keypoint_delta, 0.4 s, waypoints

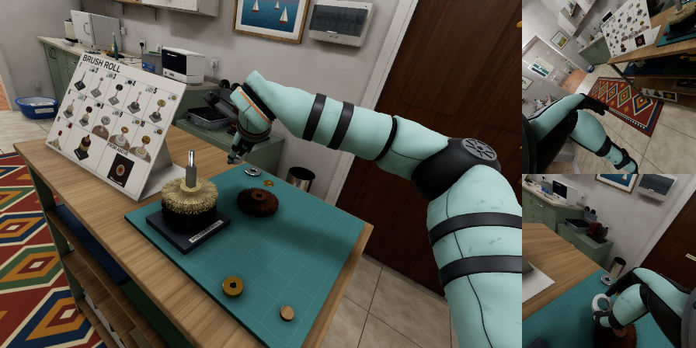R -18 237 497, -34 93 16, 43 0 90, 17, tips 13 18 104, 12 59 105, 6 37 54. L -367 138 -110, 0 100 0, 53 0 -85, 81, tips 13 10 103, 18 -89 104, 3 -90 105. Base. Head -33 14. Camera 1238, 8 48 87, 99 -17 0

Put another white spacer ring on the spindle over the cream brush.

R459438451505501498486501474t501514497i502487497m500500499 L500500500500500500500500500 B500500500
